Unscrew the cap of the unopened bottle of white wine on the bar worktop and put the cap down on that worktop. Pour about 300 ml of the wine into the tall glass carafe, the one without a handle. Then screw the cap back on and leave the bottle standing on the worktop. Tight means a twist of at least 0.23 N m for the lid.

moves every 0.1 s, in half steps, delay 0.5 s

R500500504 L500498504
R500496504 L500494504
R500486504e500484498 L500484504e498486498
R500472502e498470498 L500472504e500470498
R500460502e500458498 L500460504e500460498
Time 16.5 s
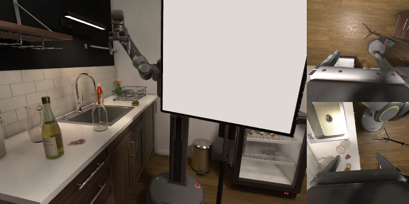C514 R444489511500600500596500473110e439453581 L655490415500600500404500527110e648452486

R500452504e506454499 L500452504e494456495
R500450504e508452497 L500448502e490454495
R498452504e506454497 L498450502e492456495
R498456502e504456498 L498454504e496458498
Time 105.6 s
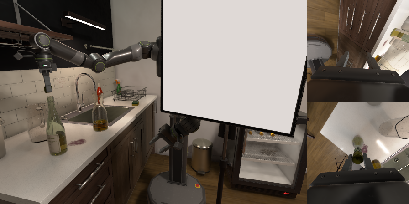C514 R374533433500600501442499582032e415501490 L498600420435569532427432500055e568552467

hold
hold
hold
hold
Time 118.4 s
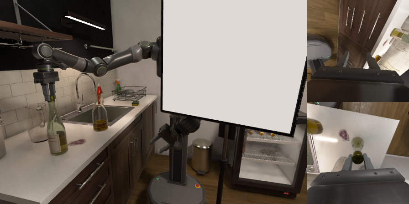C514 R375544433500600500489500401032e416507492 L498600420435569532427431500055e568552467

hold
hold
hold
hold
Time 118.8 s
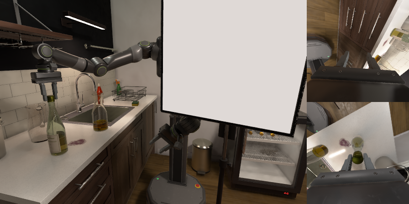C514 R375545433500600500445500416049e416507492 L498600420435569532427432500055e568552467

hold
hold
hold
hold
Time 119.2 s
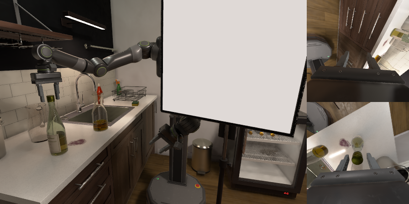C514 R375545433500600500445500416055e416508492 L498600420435569532427432500055e568552467

R506496505
hold
hold
hold
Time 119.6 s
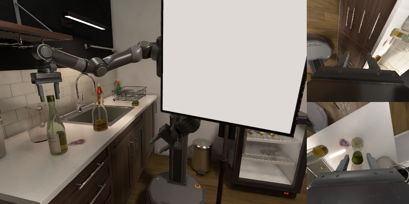C514 R374545433500600500445500416055e416507492 L498600420435569532427432500055e568552467

hold
hold
hold
hold
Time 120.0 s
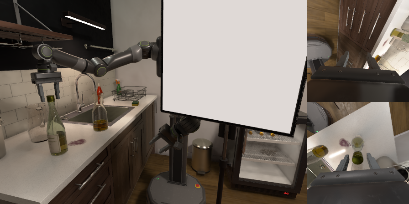C514 R375545433500600500445500416055e416508492 L498600420435569532427432500055e568552467

hold
hold
hold
hold
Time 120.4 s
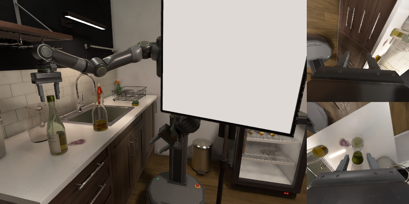C514 R375545433500600500445500416055e416508492 L498600420435569532427432500055e568552467

hold
hold
hold
hold
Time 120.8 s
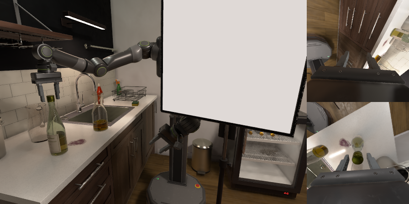C514 R375545433500600500445500416055e416508492 L498600420435569532427432500055e568552467

hold
hold
hold
hold
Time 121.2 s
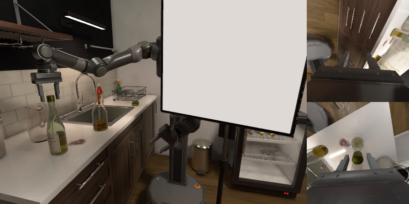C514 R375545433500600500445500416055e416508492 L498600420435569532427432500055e568552467

hold
hold
hold
hold
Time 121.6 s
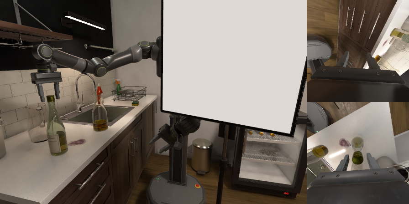C514 R375545433500600500445500416055e416508492 L498600420435569532427432500055e568552467

hold
hold
hold
hold
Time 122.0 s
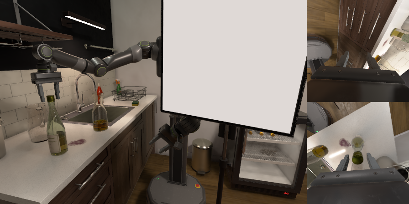C514 R375545433500600500445500416055e416508492 L498600420435569532427432500055e568552467

hold
hold
hold
hold
